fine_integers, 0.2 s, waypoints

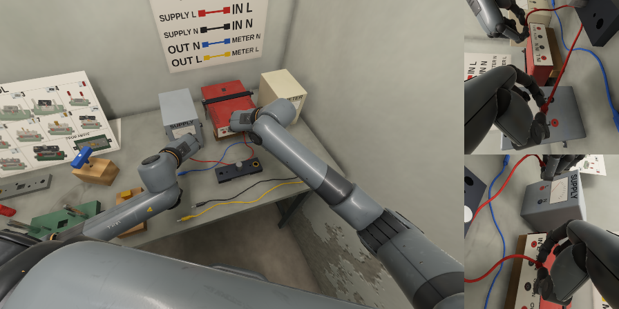R 599 78 116, 56 1 -83, -3 100 -1, 0, tips 16 34 108, 25 55 109, 6 45 64, -14 43 56. L 482 261 103, 51 51 -69, -78 62 -11, 0, tips 16 -35 108, 25 -56 109, 6 -45 62, -14 -43 55. Base. Head 12 55. Camera 121 15 635, 56 12 -82, 21 -98 0
59894,7782,11610,-434,25461,-39,0,1588,3392,10755,2467,5524,10932,560,4505,6379,-1354,4259,5620,48156,26127,10345,-10761,20978,3098,0,1594,-3478,10795,2476,-5619,10913,560,-4529,6215,-1364,-4334,5490,0,0,0,2073,9557

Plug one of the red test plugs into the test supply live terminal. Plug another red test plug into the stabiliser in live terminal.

58456,10905,11363,-2236,25429,997,0,2217,5563,9510,2370,3439,9271,560,4510,6376,-1343,4263,5612,48152,26618,10095,-9127,21323,3416,0,1894,-4507,10281,2377,-4622,10312,560,-4531,6246,-1360,-4338,5522,-18,0,2,2059,9553
